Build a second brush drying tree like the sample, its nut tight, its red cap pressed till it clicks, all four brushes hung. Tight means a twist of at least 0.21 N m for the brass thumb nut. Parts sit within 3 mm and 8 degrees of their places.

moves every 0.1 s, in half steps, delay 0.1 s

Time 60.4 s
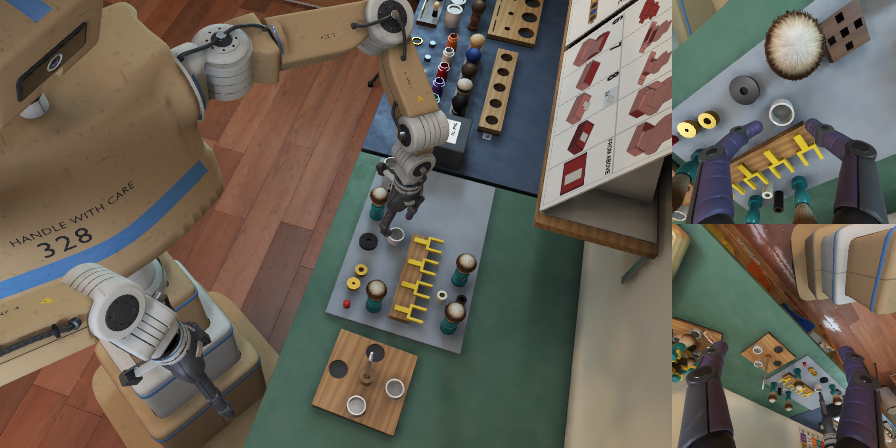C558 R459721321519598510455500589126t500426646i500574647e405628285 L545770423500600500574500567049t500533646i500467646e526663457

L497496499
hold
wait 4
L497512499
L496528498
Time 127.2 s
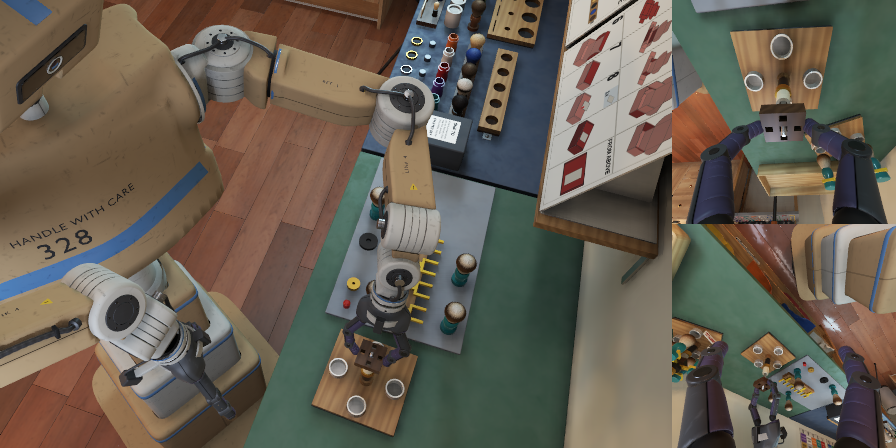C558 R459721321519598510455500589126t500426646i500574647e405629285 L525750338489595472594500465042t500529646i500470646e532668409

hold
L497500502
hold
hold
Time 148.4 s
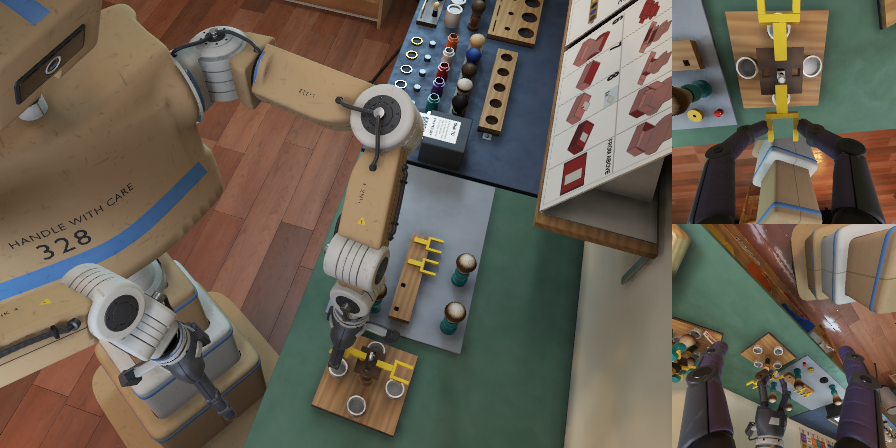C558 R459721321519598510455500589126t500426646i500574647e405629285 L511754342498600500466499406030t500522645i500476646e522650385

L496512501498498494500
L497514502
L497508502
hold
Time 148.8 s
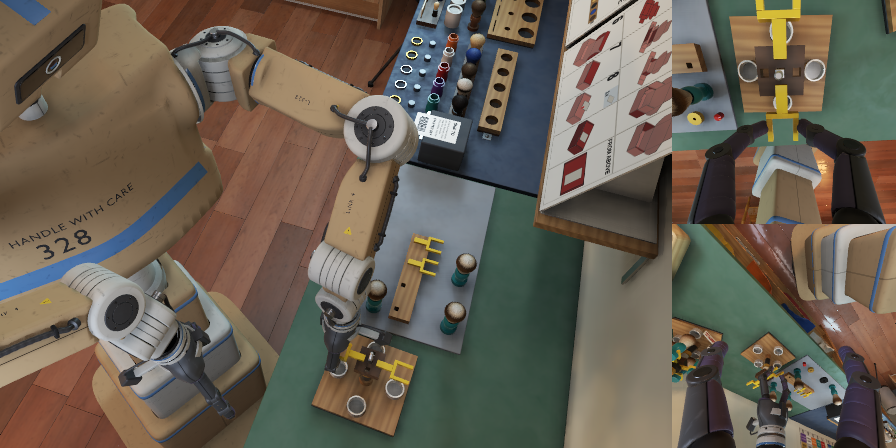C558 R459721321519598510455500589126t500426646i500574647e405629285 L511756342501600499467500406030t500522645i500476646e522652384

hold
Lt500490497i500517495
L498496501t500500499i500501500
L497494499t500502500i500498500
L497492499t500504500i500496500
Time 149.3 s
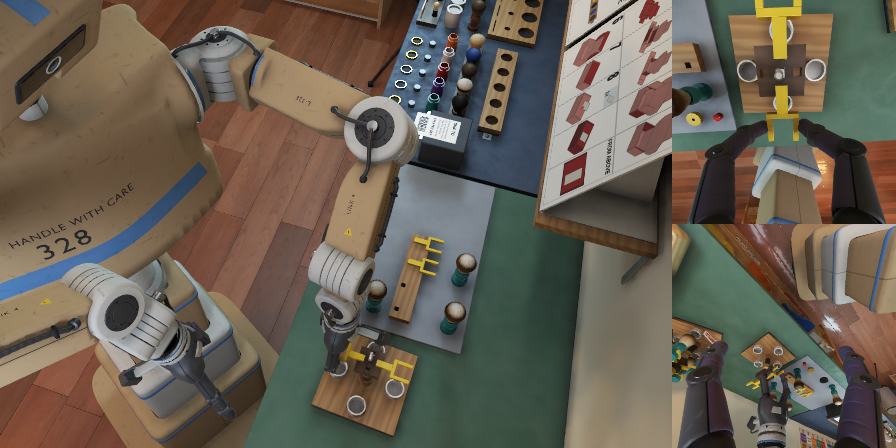C558 R459721321519598510455500589126t500426646i500574647e405629285 L511756342501600499467499406033t500524645i500474646e522652384

L497484502i500496500
L498472504
L502450506502494499500t500503500i500499500
L507436510502482499500t500503500
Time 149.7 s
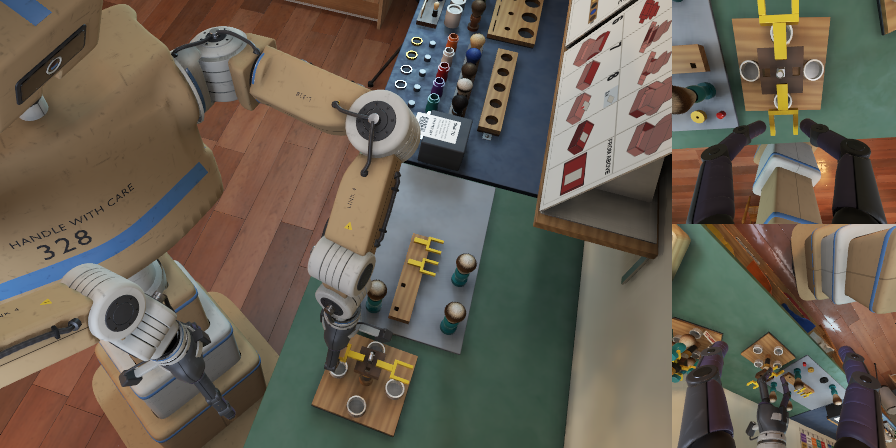C558 R459721321519598510455500589126t500426646i500574647e405629285 L511750343501600499469500405040t500527646i500471646e523648386

L518458524500460500500i500499500
L531488539500442500500
L537504545500432500500t500501500
L537508545500430500500
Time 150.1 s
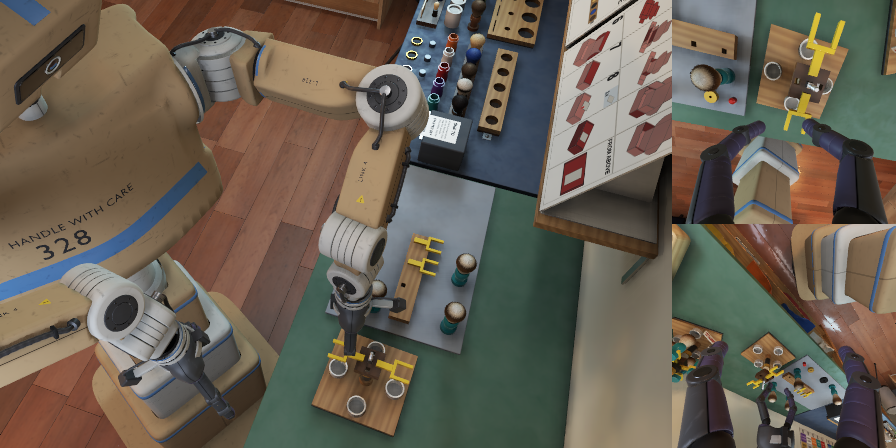C558 R459721321519598510455500589126t500426646i500574647e405629285 L519746351501600500515499401043t500530646i500470646e527647395

L537508545498432501500
L536506543498432501500
L534506544501432502500e513508537
L537508545502430499500
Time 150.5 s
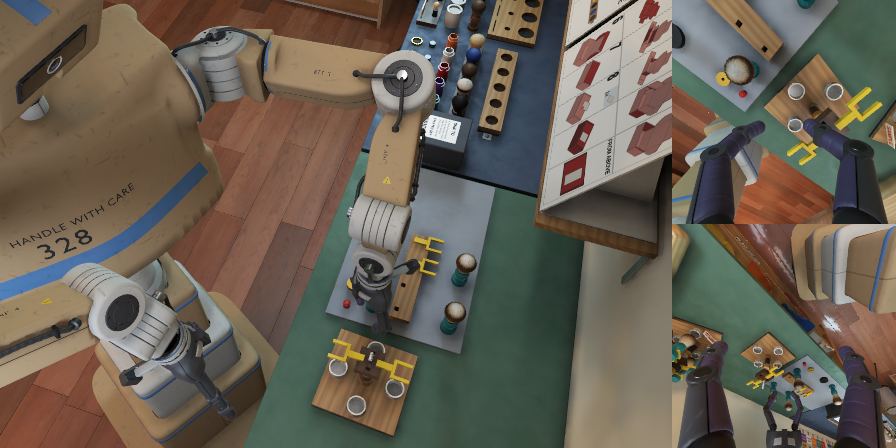C558 R459721321519598510455500589126t500426646i500574647e405628285 L526748360500600499557499418044t500530646i500470646e531650406

L536508543500432500500
L536506543500432500500
L537506545500432500500
L537506545500430500500
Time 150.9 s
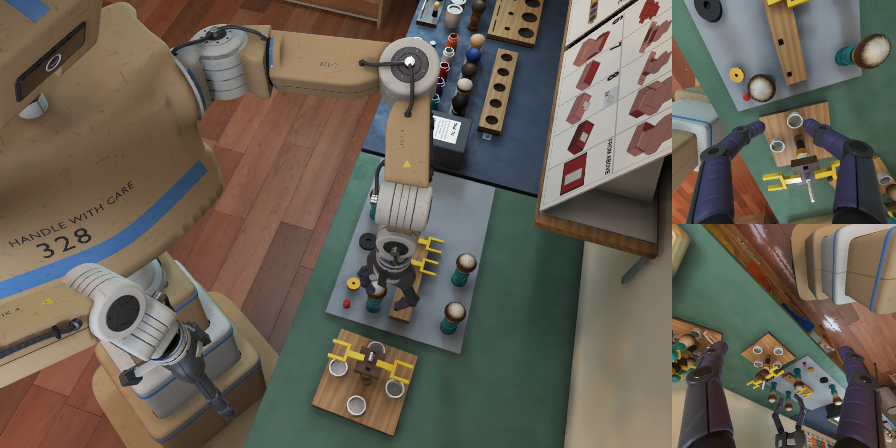C558 R459721321519598510455500589126t500426646i500574647e405628285 L535750370500600500591500458044t500530646i500470646e533652416

L537508545500430500500
L536508543500432500500
L536506543500430500500
L533506543500432500500
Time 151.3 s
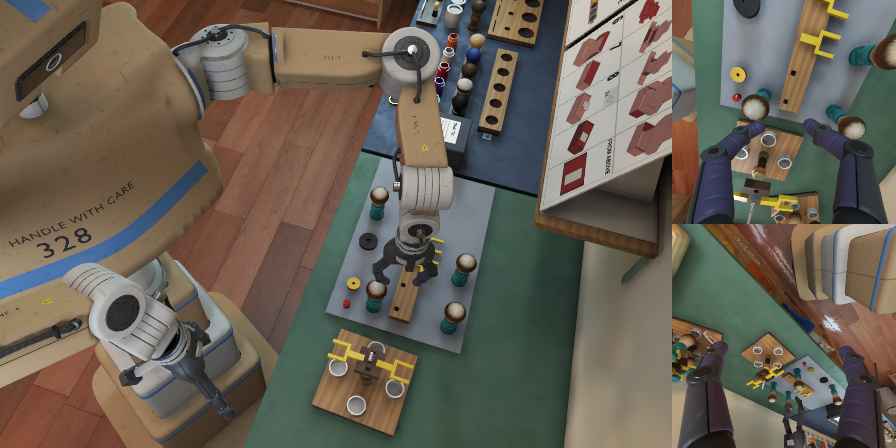C558 R459721321519598510455500589126t500426646i500574647e405628285 L544753379500600499599500510044t500530646i500470646e534656425

L534506544502432499500
L536506543502434499500
L539506544500432500500e498508523
L536508543500432500500e498506518
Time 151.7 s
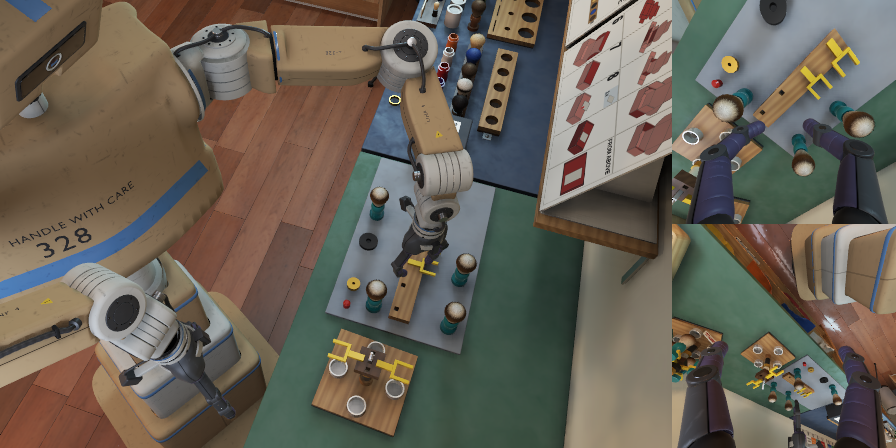C558 R459721321519598510455500589126t500426646i500574647e405629285 L552755389500600500581500559044t500530646i500470646e534658432

L536512543500430500500e498512516
L534520544502432499500e497514509
L530540538501442497500
L525558531499452498500
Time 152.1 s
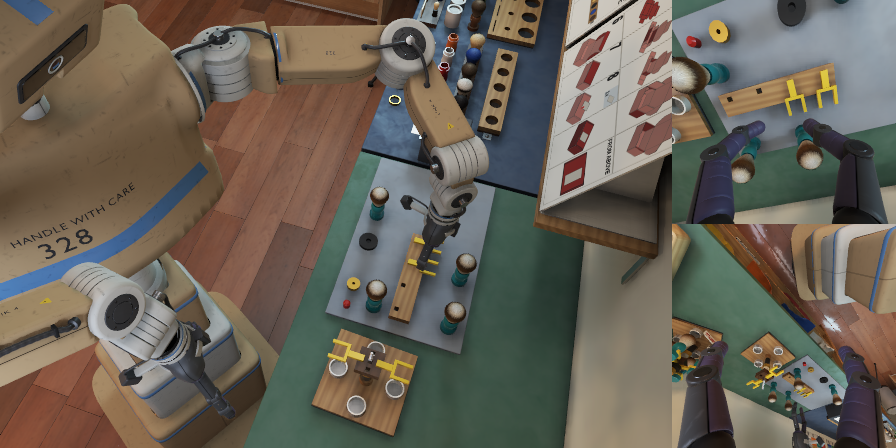C558 R459720321520598510455500589126t500426646i500574647e405629285 L560761398500600500543500590044t500530646i500470646e533661435

L513554520499472498500
L502538506499490498500
L497518499
hold
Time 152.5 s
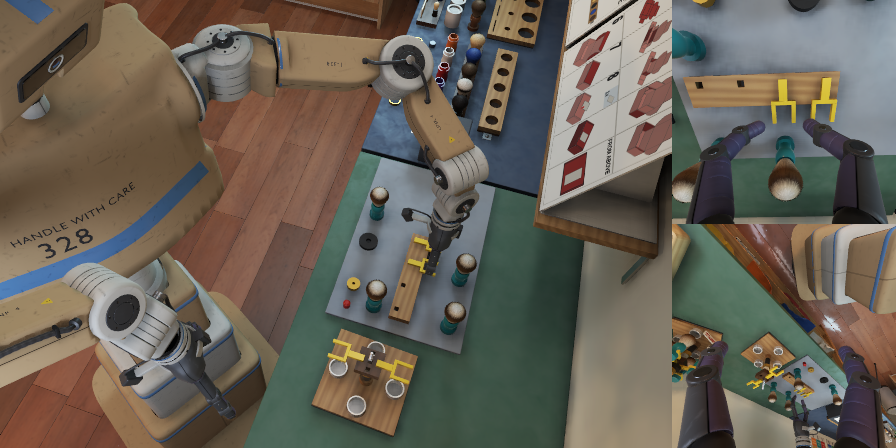C558 R459721321519598510455500589126t500426646i500574647e405629285 L562770401500600500530500595044t500530646i500470646e533667433

L496498501
hold
hold
hold
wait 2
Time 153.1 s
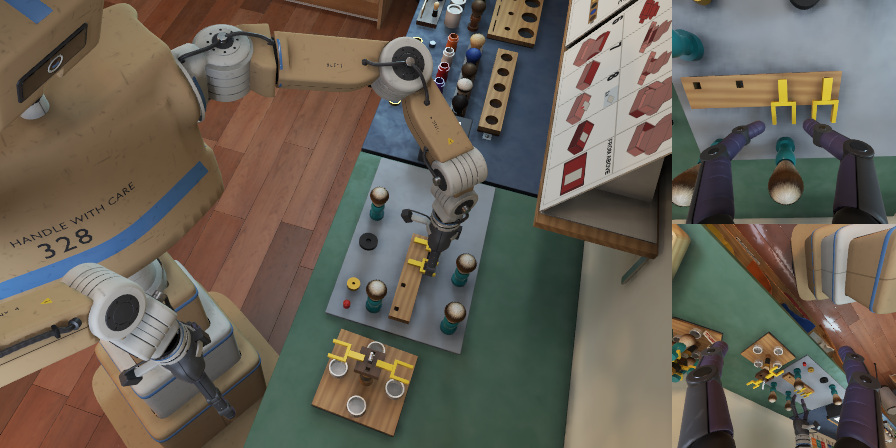C558 R459721321519598510455500589126t500426646i500574647e405629285 L562771401500600500531500595044t500530646i500470646e533667433

hold
L497512499
L497528499
L496532501
L496528501502500499500
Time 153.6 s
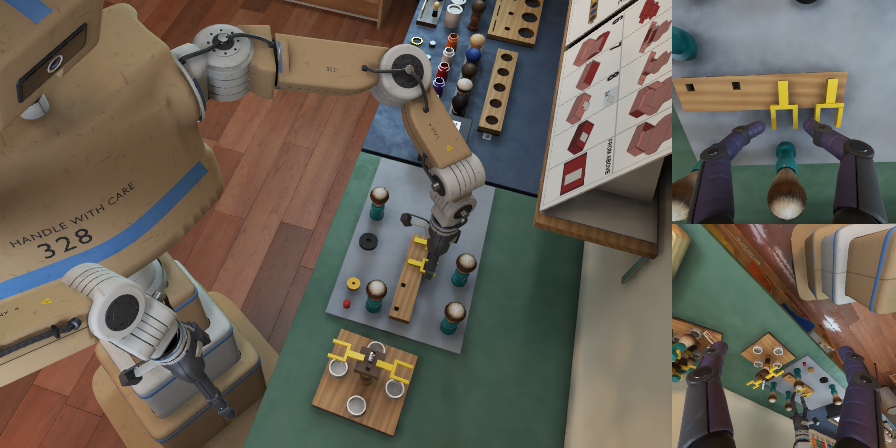C558 R459721321519598510455500589126t500426646i500574647e405629285 L562776401500600500531500595044t500530646i500470646e532670431

L496522501
L497516499
L497508499
hold
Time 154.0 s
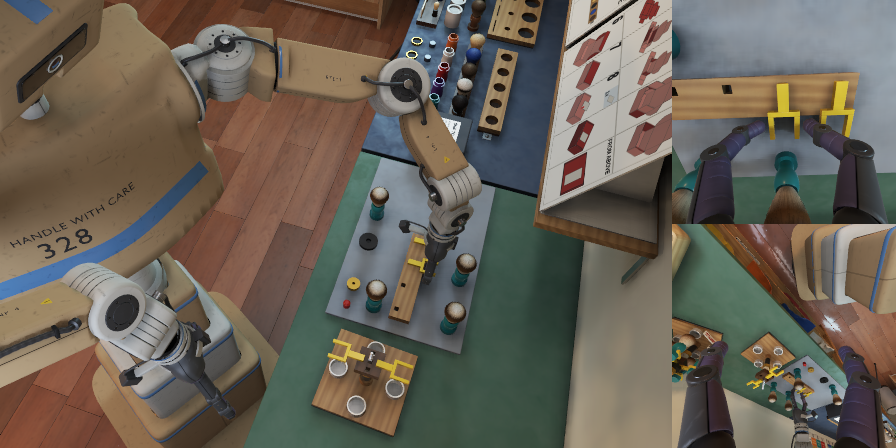C558 R459721321519598510455500589126t500426646i500574647e405629285 L562781401500600500531500595044t500530646i500470646e532673429

hold
hold
Lt500496500i500504500
hold
Lt500496500i500504500
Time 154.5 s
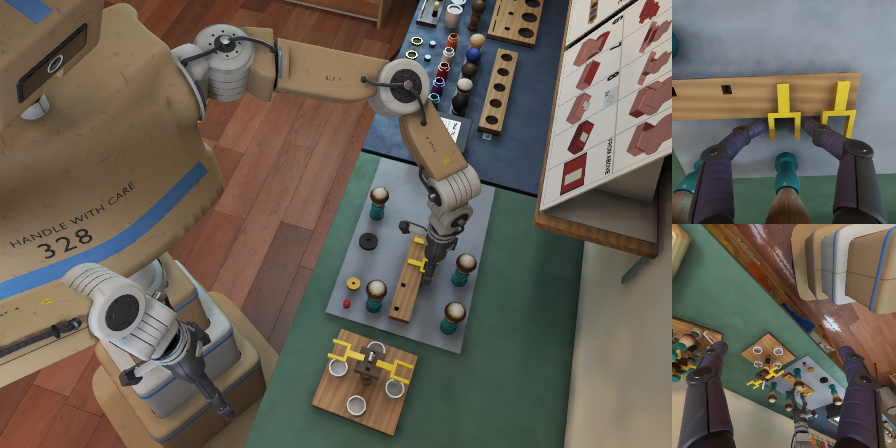C558 R459721321519598510455500589126t500426646i500574647e405629285 L562781401500600500531500595037t500527646i500473646e532673429

Lt500496500i500504500
Lt500496500i500504500
Lt500496500i500504500
Lt500494498i500510497
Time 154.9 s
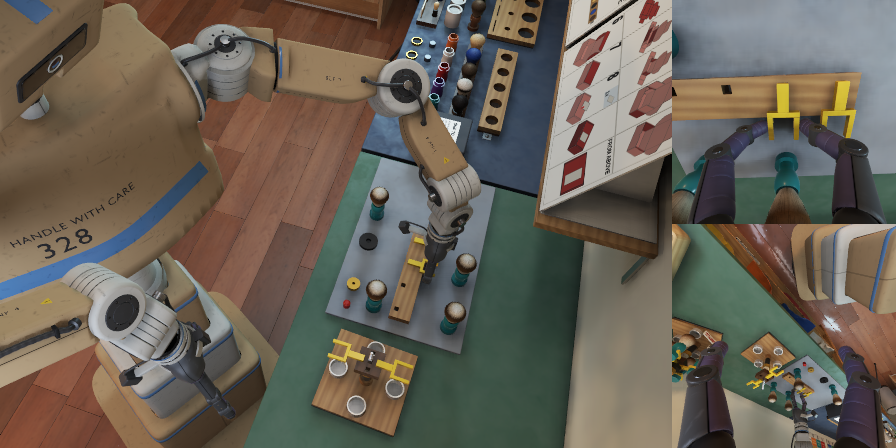C558 R459721321519598510455500589126t500426646i500574647e405629285 L562781401500600500531500595033t500525646i500475647e532673429

Lt500486495i500522492
Lt500479492i500531487
Lt500480492
Lt500479492i500531487
L496486501
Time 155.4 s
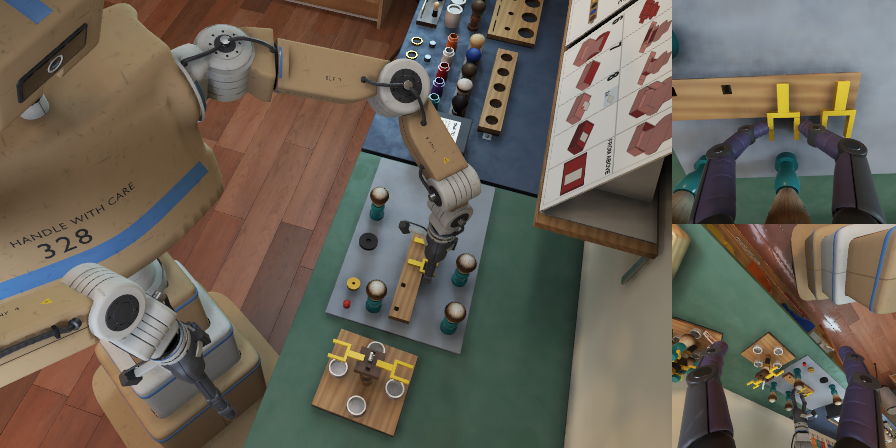C558 R459721321519598510455500589126t500426646i500574647e405629285 L562781401500600500531500595030t500523645i500477646e532673429

L496466501
L496446501
L496428501
L488424486498510501500
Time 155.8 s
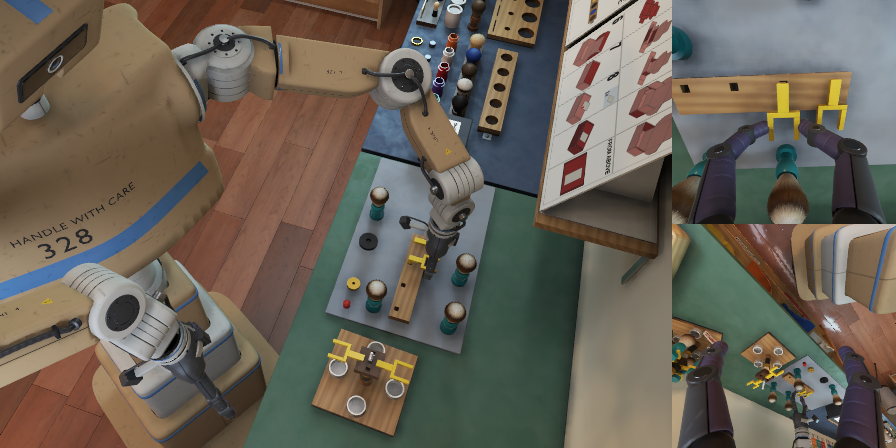C558 R459721321519598510455500589126t500426646i500574647e405629285 L562770401501600500531500595030t500523645i500477646e533667434

L475424462497526499500
L463438441495536496500e505468489
L456452431495542496500e503470476
L453458426493546497500
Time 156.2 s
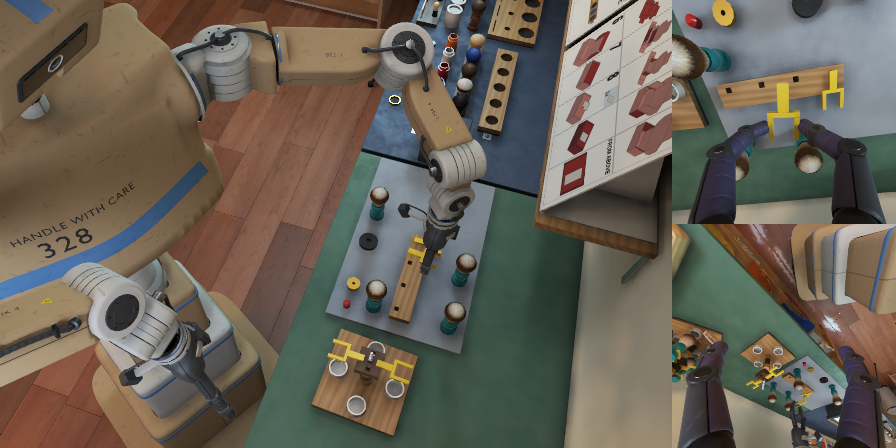C558 R459721321519598510455500589126t500426646i500574647e405629285 L557758391502600497550502587030t500523645i500477646e533659434

L453462428494546494500
L451462427494546494500
L453462426494546494500
L453462426494546492500
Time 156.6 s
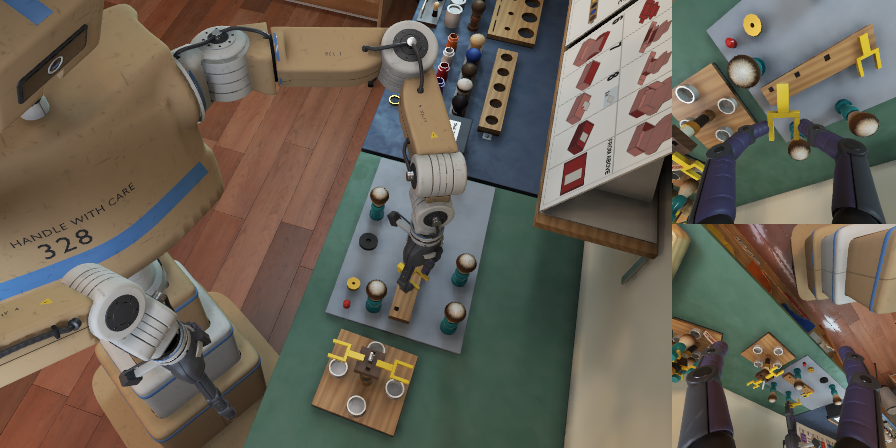C558 R459721321519598510455500589126t500426646i500574647e405629285 L547750374504600491577502564030t500523645i500477646e534656427

L454464427494544492500
L451464427494546492500
L453462428494546492500
L453460426495546489500
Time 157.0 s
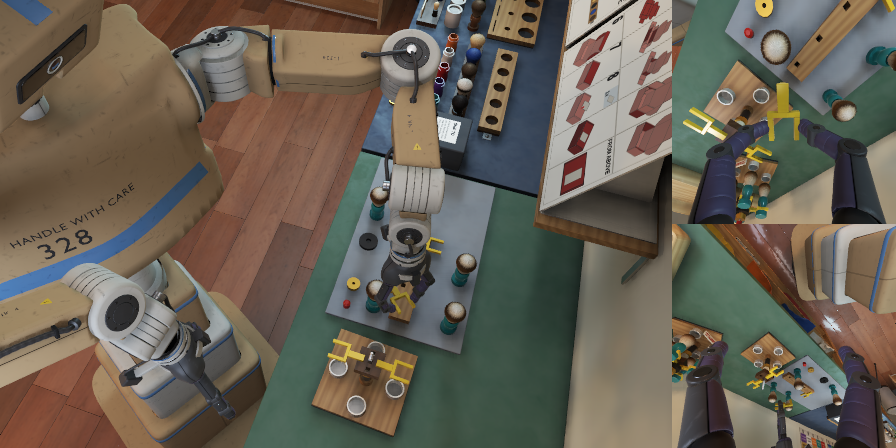C558 R459721321519598510455500589126t500426646i500574647e405629285 L538743358507599485594498534030t500523645i500477646e533652416

L454462427495544489500e487474441
L453462426495544489500
L451464427497546488500
L451476427496544486500
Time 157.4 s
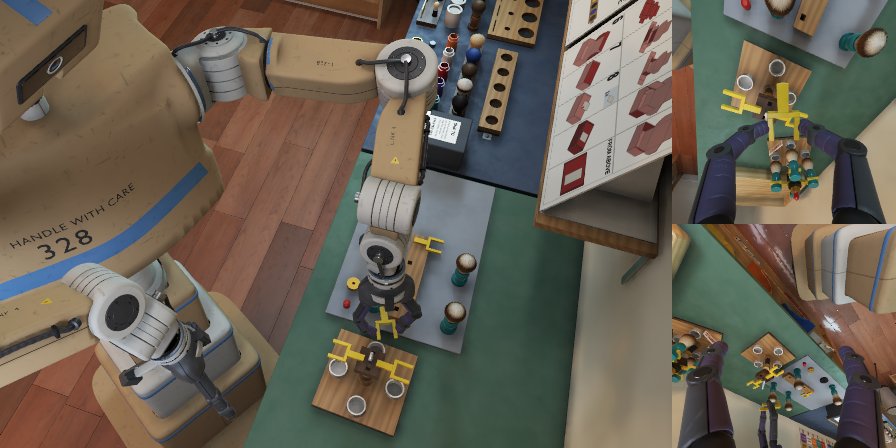C558 R459721321519598510455500589126t500426646i500574647e405629285 L528735341509597479600490500030t500523645i500477646e530647403

L454494427496544486500
L463524441497536488500
L475558462497524492500
L482570481499512496500
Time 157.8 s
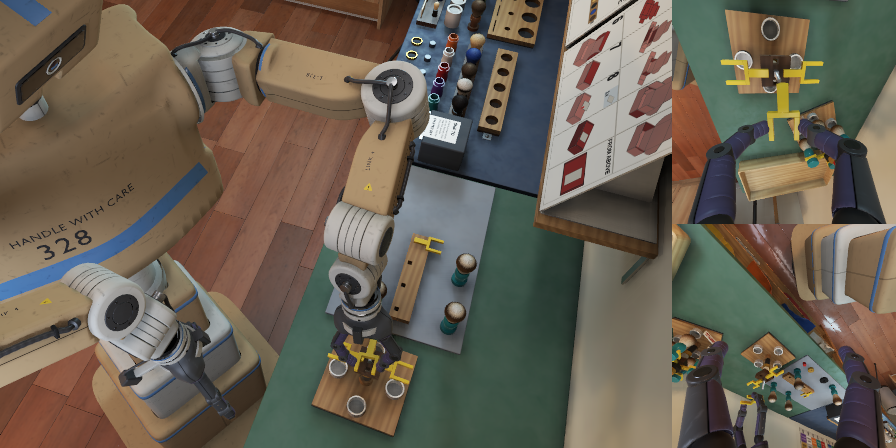C558 R459721321519598510455500589126t500426646i500574647e405629285 L520738326511596474594481471030t500523645i500477646e526650391

L492554496498504497500
L497530502
L501512504
hold
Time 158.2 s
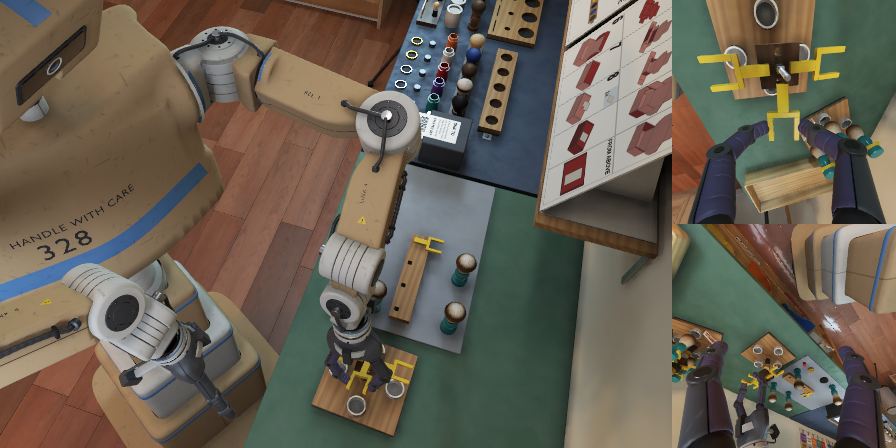C558 R459721321519598510455500589126t500426646i500574647e405629285 L519748325512596473592479468030t500523645i500477646e525656389

hold
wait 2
L496496501
Le496496491
hold
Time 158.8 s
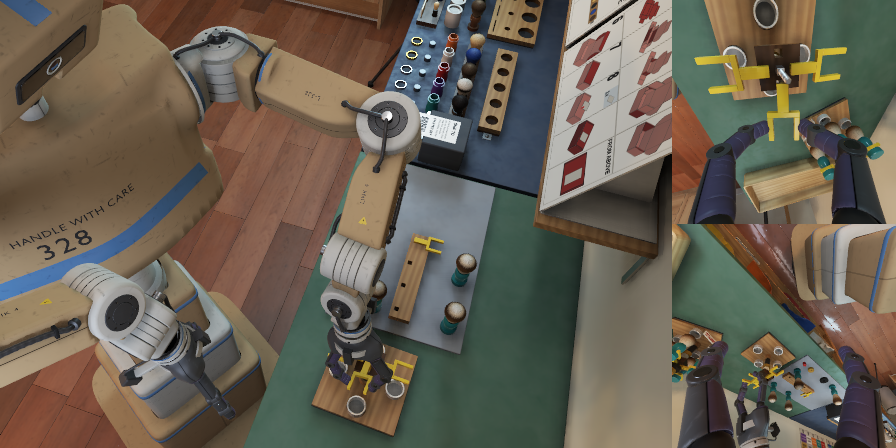C558 R459721321519598510455500589126t500426646i500574647e405629285 L519748325512596473593479468030t500523645i500477646e525655389

hold
hold
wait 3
L499502498503496501500
L498506497504492499500
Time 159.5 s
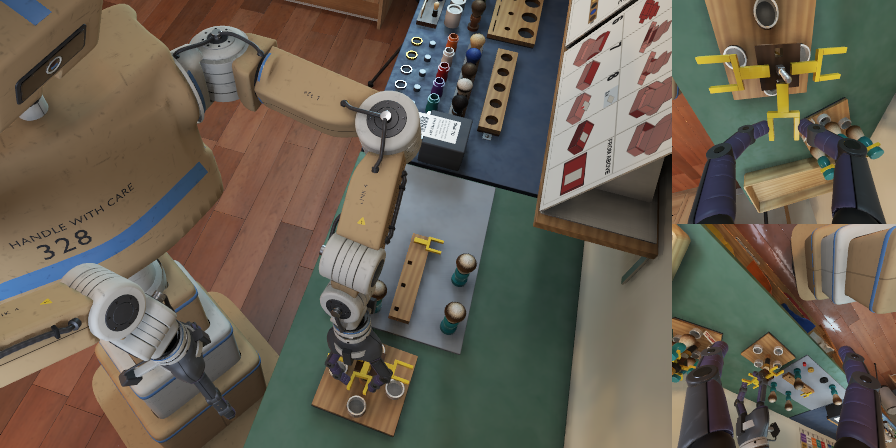C558 R459721321519598510455500589126t500426646i500574647e405629285 L519748325512596473593479469030t500523645i500477646e525655388

L496506498
L497502499502498499500
L498500504
hold
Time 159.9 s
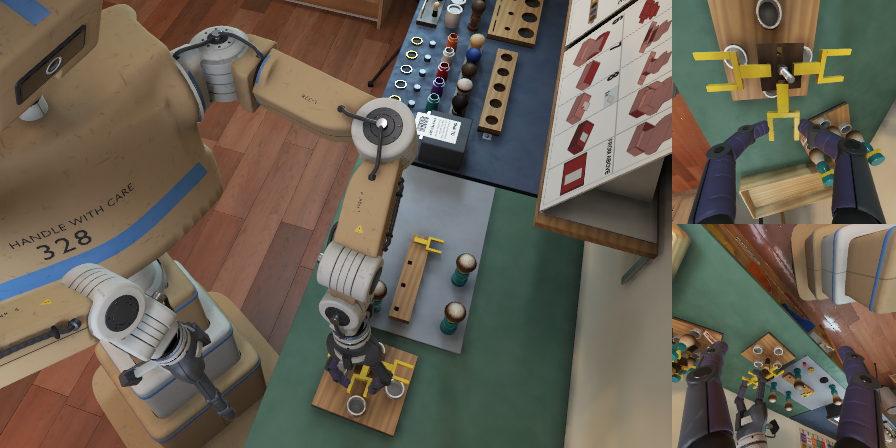C558 R459721321519598510455500589126t500426646i500574647e405629285 L519750325513596476594480471030t500523645i500477646e524656387

L497498502503500501500
L497500502506500501500
L499500498509500503500
L499502496514500507500
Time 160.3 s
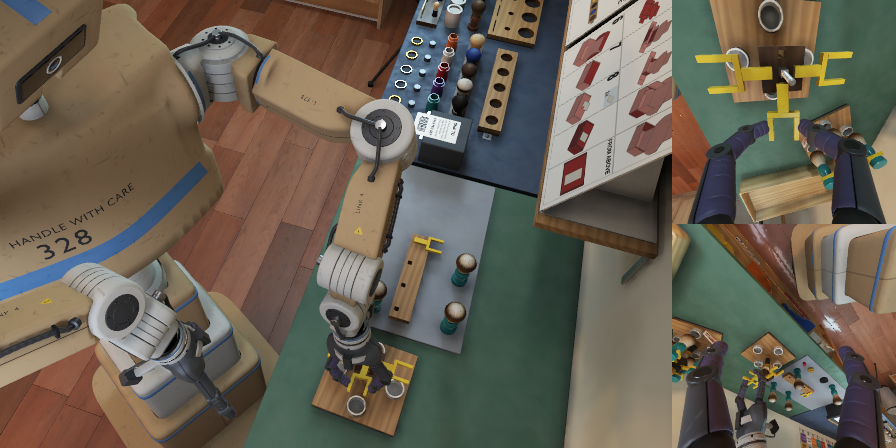C558 R459721321519598510455500589126t500426646i500574647e405629285 L519751325512597479594482471030t500523645i500477646e522656385

L501504494519500511500
L501504494520500513500
L499504496519500511500
L499504496518500509500
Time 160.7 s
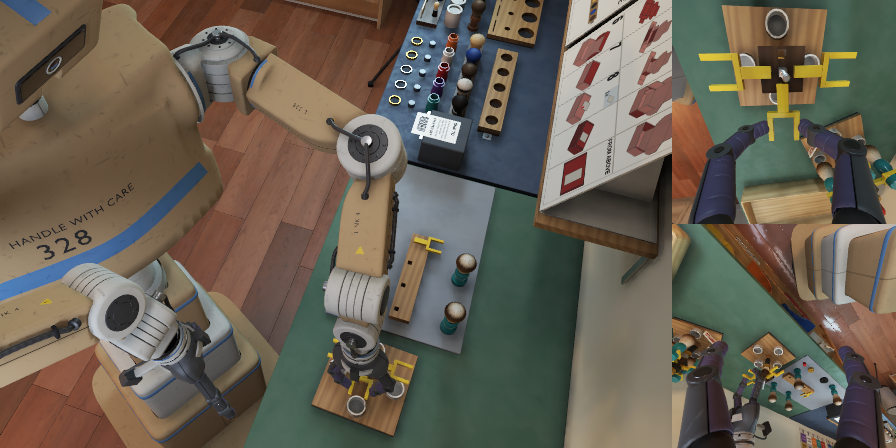C558 R459721321519598510455500589126t500426646i500574647e405629285 L520752324503600493595495469030t500523645i500477646e516658376

L498506497515500504500
L496510498509502499500
L496510501
L495510503501502497500
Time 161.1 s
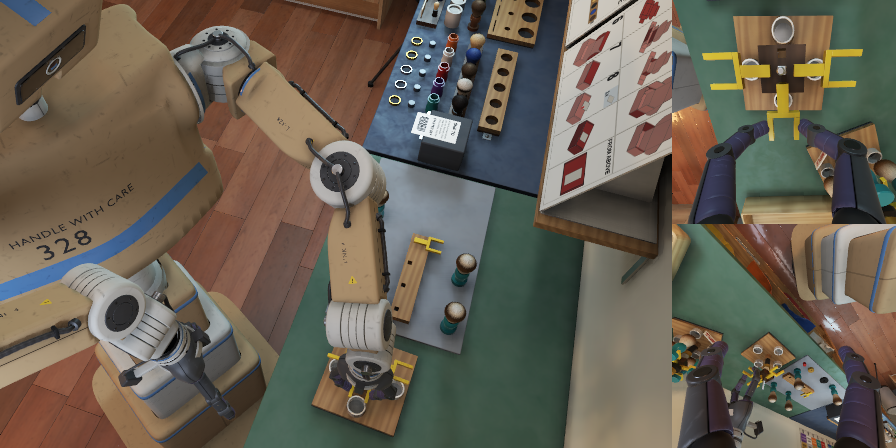C558 R459721321519598510455500589126t500426646i500574647e405629285 L520755323500600502595501468030t500523645i500477646e509661369

L496506505
L498500504499500498500
hold
L497496502
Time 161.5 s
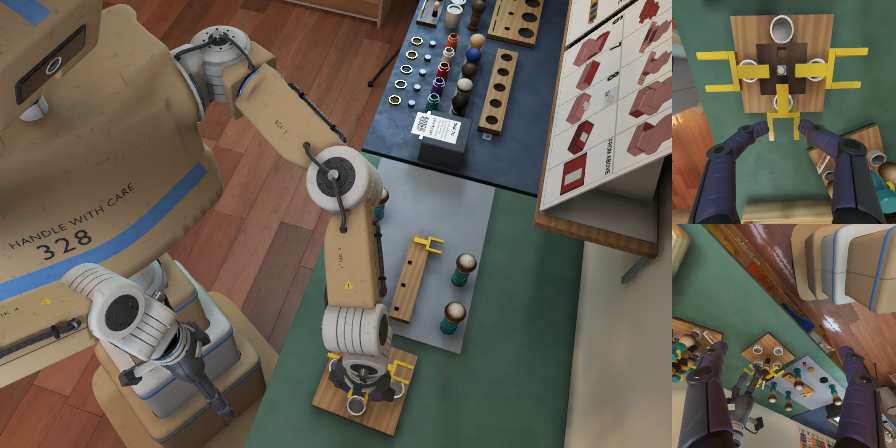C558 R459721321519598510455500589126t500426646i500574647e405629285 L520756323501600502595499467030t500523645i500477646e509661370

hold
hold
hold
L496498505
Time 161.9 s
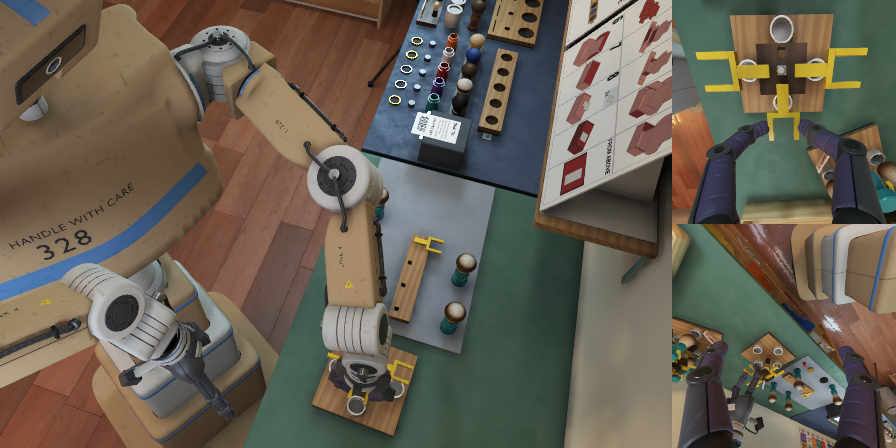C558 R459721321519598510455500589126t500426646i500574647e405629285 L520756323501600502595499467030t500523645i500477646e509661370

hold
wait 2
L498496504t500489496i500516495
L498494504t500499500i500501500
L497494502t500502500i500498500
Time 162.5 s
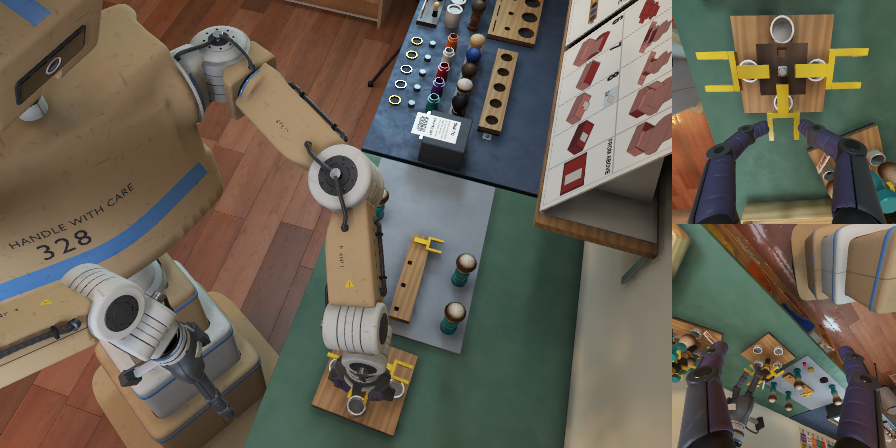C558 R459721321519598510455500589126t500426646i500574647e405629285 L520756323501600502595499467030t500524645i500477646e510661370

L497492502t500504500i500496500
L497484502t500504500i500497500
L498472504
L498448504t500502500i500498500
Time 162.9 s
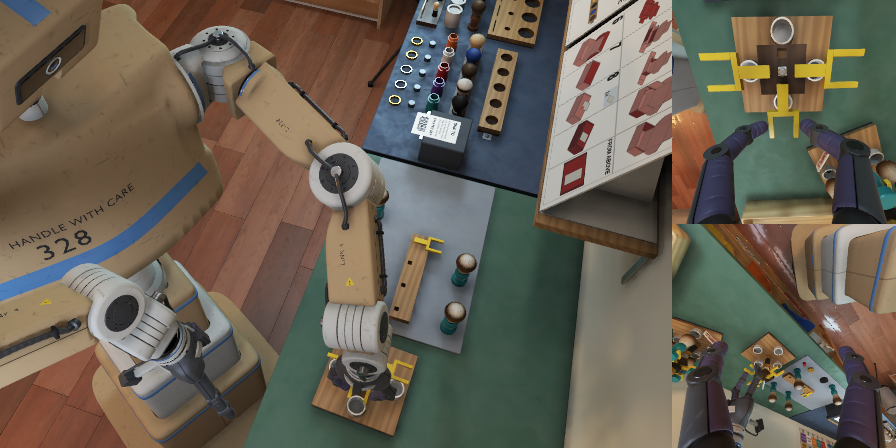C558 R459721321519598510455500589126t500426646i500574647e405629285 L520754323502600502595499468039t500528646i500473646e511659371

L499426506t500502500i500498500
L504420521501492502500
L515430541501480502500e529450536
L528468561501470504500e535466546
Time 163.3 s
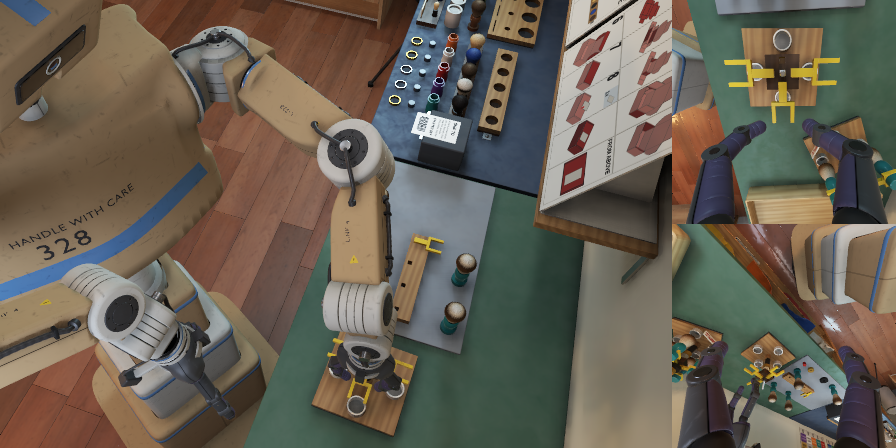C558 R459721321520598510455500589126t500426646i500574647e405629285 L521739326501600502596499472042t500530646i500471646e516648377

L537504574502464506500
L540522582503462505500
L540528582502462503500
L539526580502460503500
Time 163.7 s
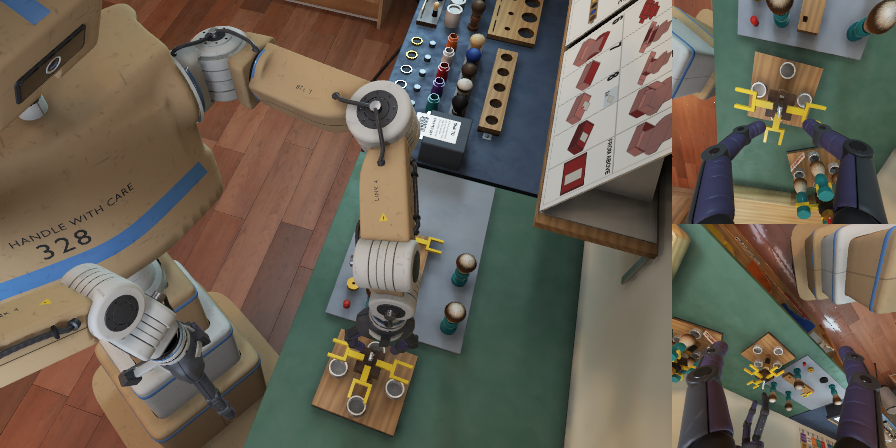C558 R459721321519598510455500589126t500426646i500574647e405629285 L529741342498600502600503498043t500530646i500471646e526649392

L536524579504460502500
L536526579504462502500
L537526578502462503500i500499500
L540526579505460504500
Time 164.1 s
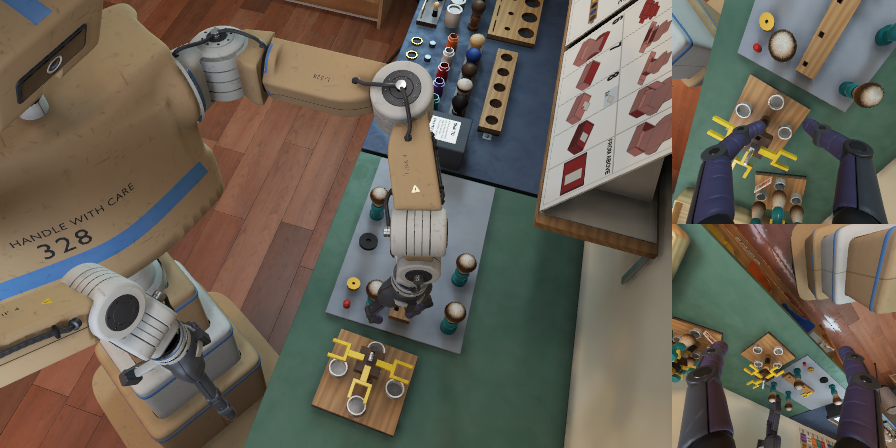C558 R459721321520598510455500589126t500426646i500574647e405629285 L539748362494600503595505532043t500530646i500471646e532654407

L538524576505462504500
L537524578504462502500
L537524578504462502500
L537526578506462501500
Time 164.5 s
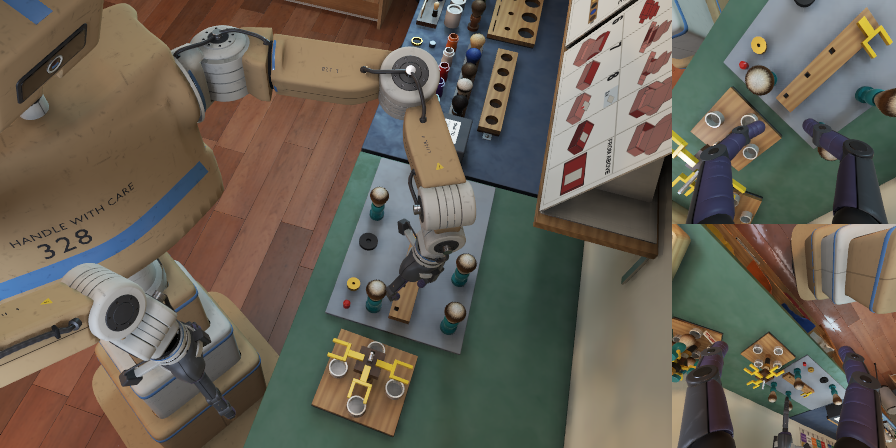C558 R459721321519598510455500589126t500426646i500574647e405629285 L547753377490599504583506556044t500530646i500470646e534658419

L537526578506462501500
L539524580506460501500
L536524577506462501500
L536524577507462503500
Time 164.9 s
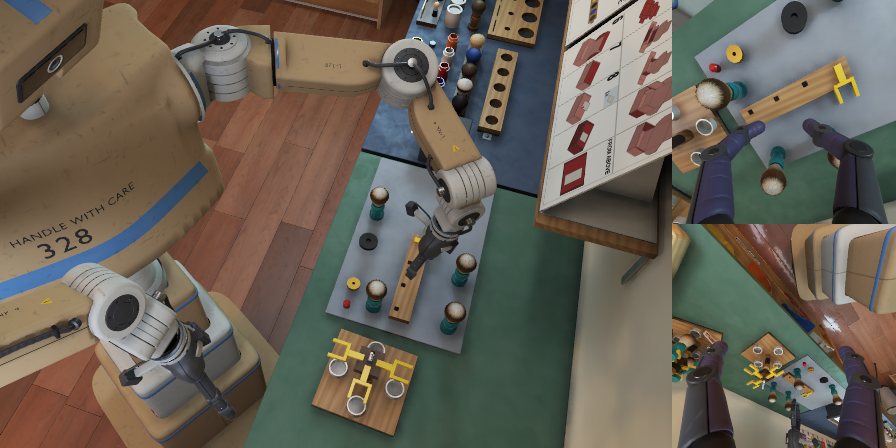C558 R459721321519598510455500589126t500426646i500574647e405629285 L556760394487599504562505578044t500530646i500470646e534662427

L538524576507462503500
L536524572507464500500
L531522568507468500500
L520524544504478499500
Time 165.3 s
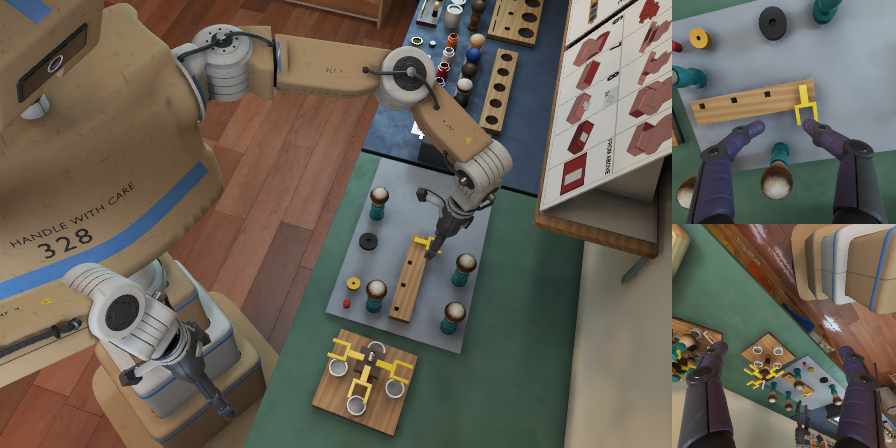C558 R459721321519598510455500589126t500426646i500574647e405629285 L565766411483598505538502592044t500530646i500470646e533668426

L508524523503490498500
L500512507
hold
hold
